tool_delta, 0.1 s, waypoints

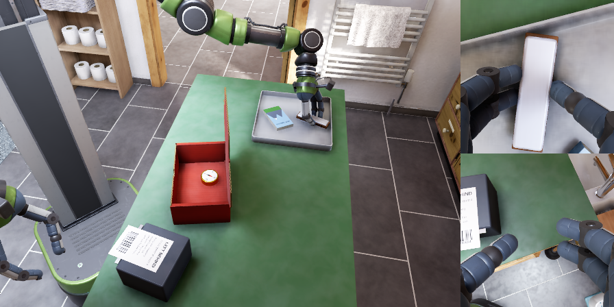R -314 541 297, 53 79 -31, -45 -5 -89, 34, tips 0 -26 145, 12 25 147, -12 25 147. L 271 713 889, 32 93 -16, -50 2 -87, 23, tips 0 19 144, 12 -21 146, -12 -22 146. Base. Camera 737, 0 70 71, 100 0 0

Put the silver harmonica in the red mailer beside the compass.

R500500500500500500499t500500500i500500500m500500500 L499503454499500500486t500491497i500510497m500507498 B500500500
